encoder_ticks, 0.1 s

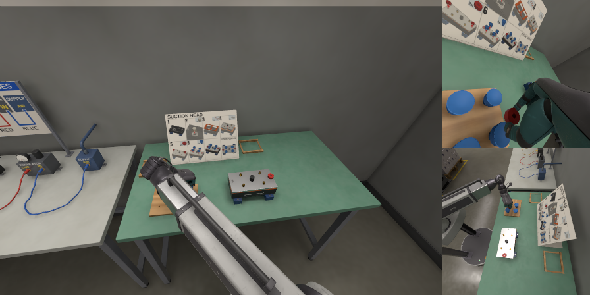R joints -39 93 98 -37 -98 82, 561 271 954, -11 -8 -99, 65 -76 -1, 6, tips 15 27 122, 15 65 122, 7 32 70, -8 29 64, -17 32 56. Torso joints 622. Base. Camera 39 164 1612, 77 -7 -63, -9 -100 0
1607,3110,98,1625,936,2978,6,15,27,122,15,65,122,7,32,70,-8,29,64,-17,32,56,622,0,0,2048

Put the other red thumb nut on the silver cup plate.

1662,3118,91,1626,901,3011,0,16,39,118,17,55,120,7,32,70,-8,29,63,-17,32,57,622,0,0,2048
